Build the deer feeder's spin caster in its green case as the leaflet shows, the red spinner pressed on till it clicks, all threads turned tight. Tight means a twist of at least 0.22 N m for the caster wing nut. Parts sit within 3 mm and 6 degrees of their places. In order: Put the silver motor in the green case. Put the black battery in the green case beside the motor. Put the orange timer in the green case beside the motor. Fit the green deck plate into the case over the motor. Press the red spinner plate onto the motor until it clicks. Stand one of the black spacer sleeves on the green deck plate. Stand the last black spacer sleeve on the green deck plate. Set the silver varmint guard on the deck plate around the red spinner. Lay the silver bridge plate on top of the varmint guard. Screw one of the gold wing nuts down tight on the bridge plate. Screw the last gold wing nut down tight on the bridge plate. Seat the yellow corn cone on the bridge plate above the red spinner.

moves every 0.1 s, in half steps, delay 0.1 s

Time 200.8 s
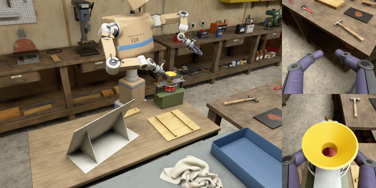C529 R562672623573558536544500410046t500470646i500532646e459631576 L639652703577557473466500406023t500520646i500481646e601585770

hold
hold
R498500500499500504500
R498504501496500507500
R500504502495500511500
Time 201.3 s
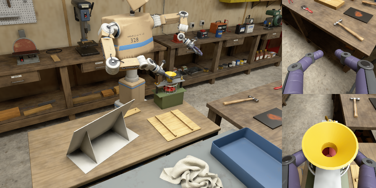C529 R562672623572559536544500410046t500470646i500532646e460630576 L639652703577557473466500406023t500520646i500481646e601585770

R500504502495500511500
R500506500496500509500
R498506501496500507500
R500504502
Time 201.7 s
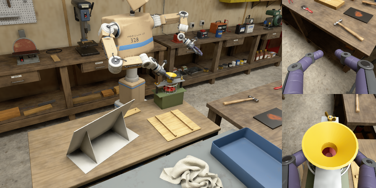C529 R562674623568565534544500410046t500470646i500532646e464628576 L639652703577557473466500406023t500520646i500481646e601585770

R501500502
R503500503
R501500502500500498500
R498500501504500493500
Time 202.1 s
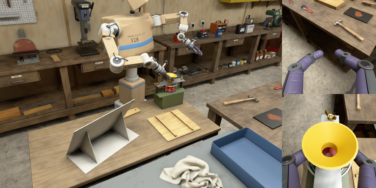C529 R563675624567566533544500410045t500470646i500532646e466629577 L639652703577557472466500406023t500520646i500481646e601585770

R492502498505500487500
R490504498508500485500
R489504495508500485500
hold
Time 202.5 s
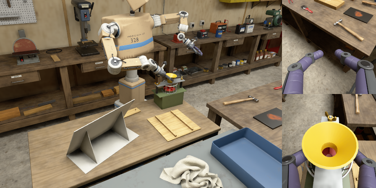C529 R563675624572559536544500410046t500470646i500532646e459633577 L639652703577557472466500406023t500520646i500481646e601585770

hold
hold
hold
R496504501500500498500
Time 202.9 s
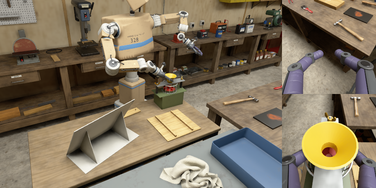C529 R562676623574557537544500410046t500470646i500532646e458633577 L639652703577557473466500406023t500520646i500481646e601585770

R496512501
R494516500501500496500
R496514501
hold
